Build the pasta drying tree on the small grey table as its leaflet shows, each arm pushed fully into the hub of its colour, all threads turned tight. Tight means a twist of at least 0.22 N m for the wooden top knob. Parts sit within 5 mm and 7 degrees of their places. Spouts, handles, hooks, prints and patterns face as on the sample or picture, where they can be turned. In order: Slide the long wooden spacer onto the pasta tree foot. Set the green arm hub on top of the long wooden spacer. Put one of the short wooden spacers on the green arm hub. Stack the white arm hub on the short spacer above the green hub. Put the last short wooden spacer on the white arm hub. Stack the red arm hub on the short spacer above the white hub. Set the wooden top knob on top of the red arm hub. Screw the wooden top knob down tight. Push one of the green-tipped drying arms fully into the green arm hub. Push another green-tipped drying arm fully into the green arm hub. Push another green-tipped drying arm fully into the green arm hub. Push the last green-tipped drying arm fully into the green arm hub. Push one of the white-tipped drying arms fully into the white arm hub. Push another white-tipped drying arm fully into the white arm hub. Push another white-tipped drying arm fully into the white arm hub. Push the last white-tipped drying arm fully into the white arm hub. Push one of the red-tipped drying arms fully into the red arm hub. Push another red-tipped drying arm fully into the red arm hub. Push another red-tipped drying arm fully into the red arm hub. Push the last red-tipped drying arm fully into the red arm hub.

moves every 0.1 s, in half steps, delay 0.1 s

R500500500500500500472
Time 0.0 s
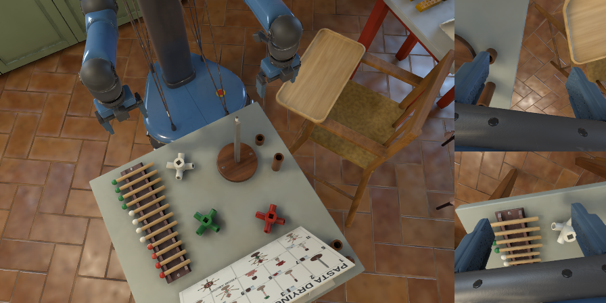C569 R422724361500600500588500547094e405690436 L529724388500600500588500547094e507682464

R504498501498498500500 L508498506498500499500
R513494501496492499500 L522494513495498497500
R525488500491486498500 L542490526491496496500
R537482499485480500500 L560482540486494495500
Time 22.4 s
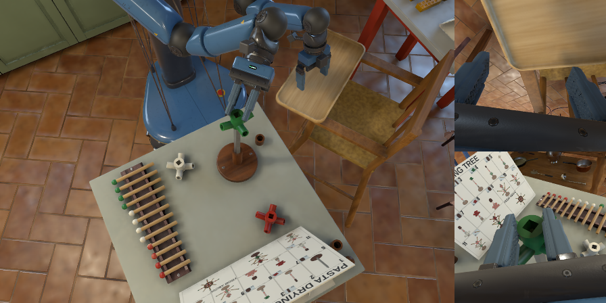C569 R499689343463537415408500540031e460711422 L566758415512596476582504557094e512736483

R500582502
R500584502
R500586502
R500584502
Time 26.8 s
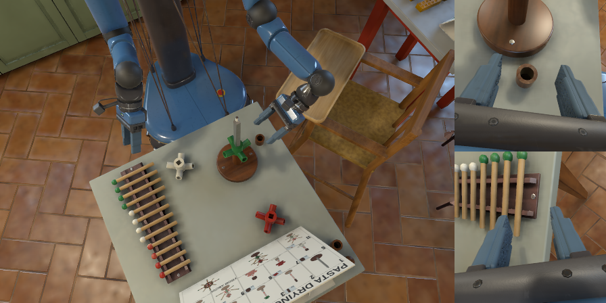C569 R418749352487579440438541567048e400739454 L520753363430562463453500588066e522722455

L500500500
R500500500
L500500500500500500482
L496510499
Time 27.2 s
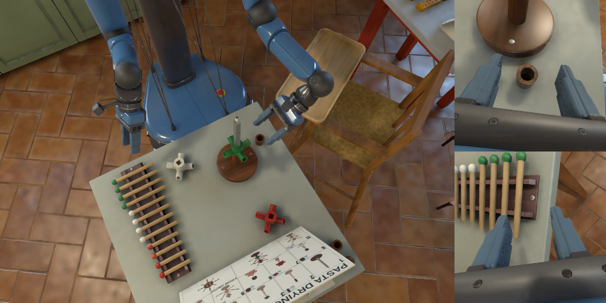C569 R418749351487579440438541567048e400739454 L520753363430562463453500588066e522722455

L493520496
L488532493
L487536491
L490528494500498498500
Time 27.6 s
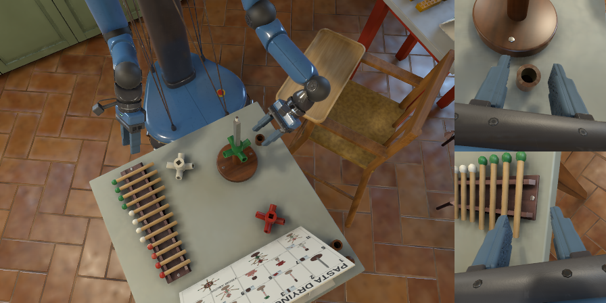C569 R418750351487579440438541567048e400739454 L517760362430562463453500588048e521722454

L493518498500498498476
L496510499
hold
L500502500
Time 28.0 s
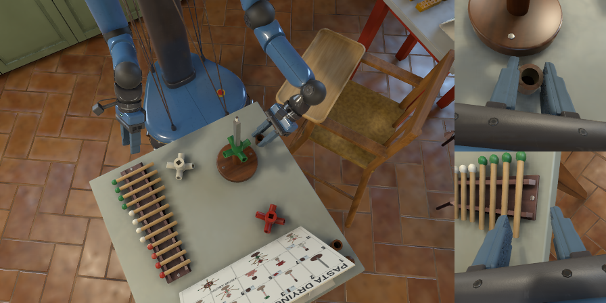C569 R418749352487579440438541567048e400739454 L516762361431562462452500588028e520722454

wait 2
L500488500
L500472500
L498448499500498500500
L495426497500496500500
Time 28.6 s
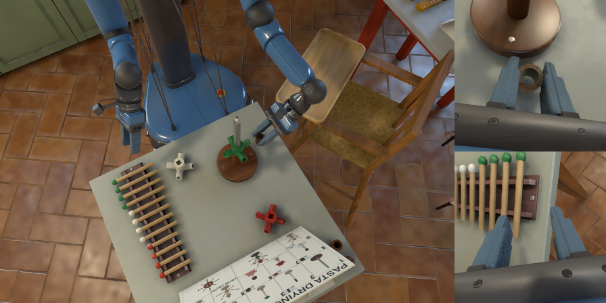C569 R418750351487579440438541567048e400739454 L516758361431562462452500588028e520722455

L492410494500494500500
L491400490500492500500
L491396488500492500500
L491396488500490500500
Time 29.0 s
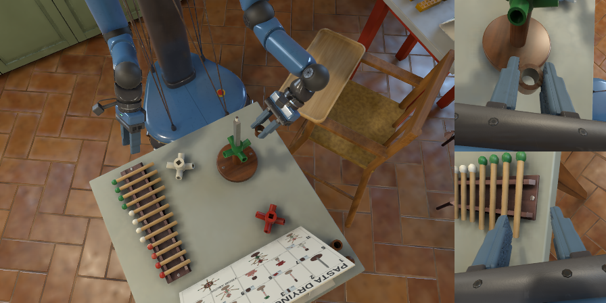C569 R418749352487579440438541567048e400739454 L515737360434562459447500585028e520721453

L491396488500490500500
L488396486500490500500
L486396485500490500500
L486396485500488500500
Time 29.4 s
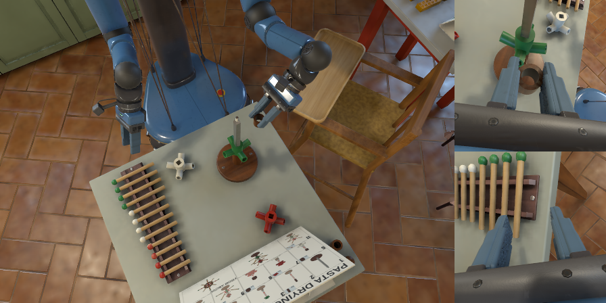C569 R418749352487579440438541567048e400739454 L512714357438563453441501580028e521716446

L485398483500488500500
L482400480500488500500
L478402477499486502500
L472408472499486502500
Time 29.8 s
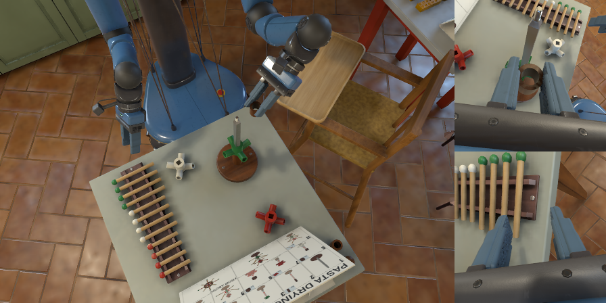C569 R418749352487579440438541567048e400739454 L509692353442563448433500574028e521708437

L467428467500488500500
L464450466500490500500
L465476468498492500500
L471498474498494500500
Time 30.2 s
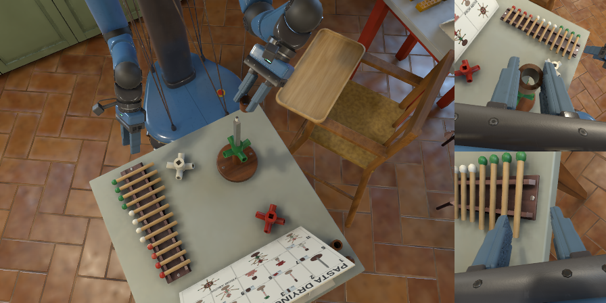C569 R418749352487579440438541567048e400739454 L501678346447562443427500568028e517700430

L484512486
L494516493500498500500
L500510498
hold
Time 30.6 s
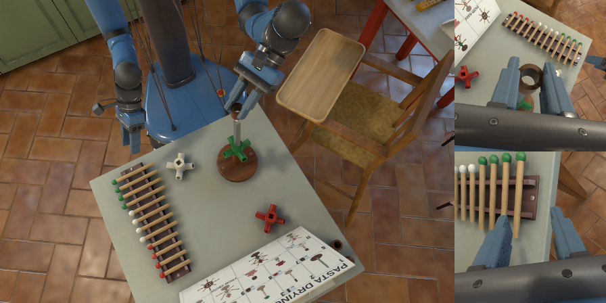C569 R418749352487579440438541567048e400739454 L498680342448562441425500566028e515702430

L498500500
L498500500
hold
hold
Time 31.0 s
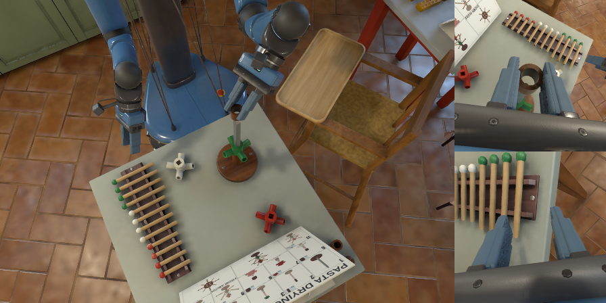C569 R418749351487579440438541567048e400739454 L498680342448562441425500566028e515702430

L500508502
L500518500
L502526500
L500530500
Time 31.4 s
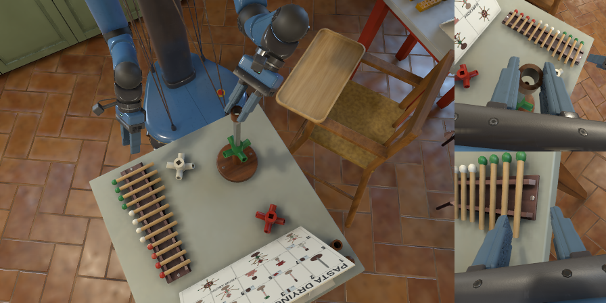C569 R418749352487579440438541567048e400739454 L498684342448562441425500566028e514704432

L500530500
L500532500
L500546502
L500560500
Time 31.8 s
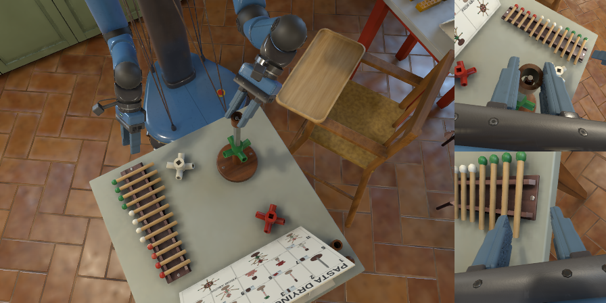C569 R418749352487579440438541567048e400739454 L498692342448562441425500566028e513708435

L500576500
L500586500
L500588502
L500584502
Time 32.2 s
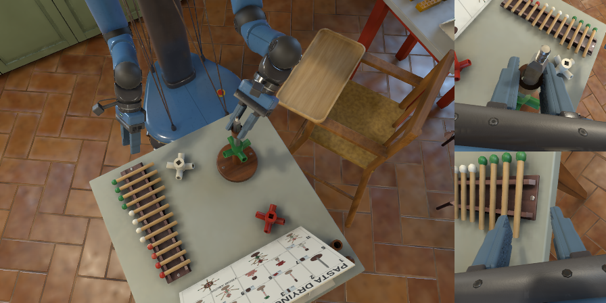C569 R418749351487579440438541567048e400739454 L498710342448562441425500567028e511716443

L500568500
L498550500
L499532502
L500522502
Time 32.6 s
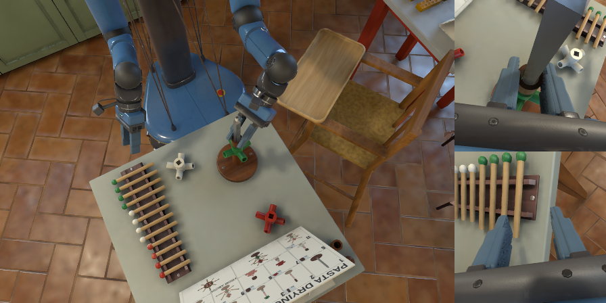C569 R418749351487579440438541567048e400739454 L498722342448562441425500566028e510720447

L500512500
L500502500
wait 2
L500498500500500500520
hold
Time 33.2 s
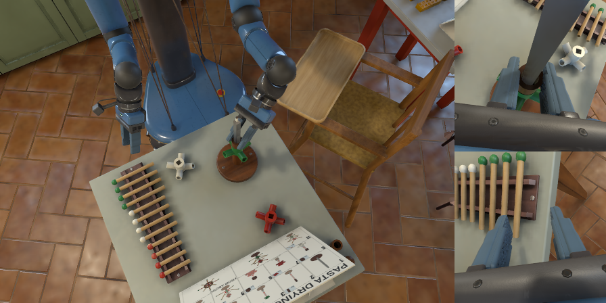C569 R418750352487579440438541567048e400739454 L498724343448562441425500566028e510720448

hold
hold
hold
L503496503
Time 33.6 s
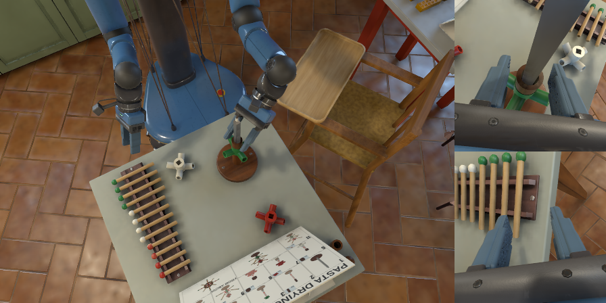C569 R418749352487579440438541567048e400739454 L498724343448562441425500566048e510720448

L511492512
L518488522
L523484533500498502500
L521484542
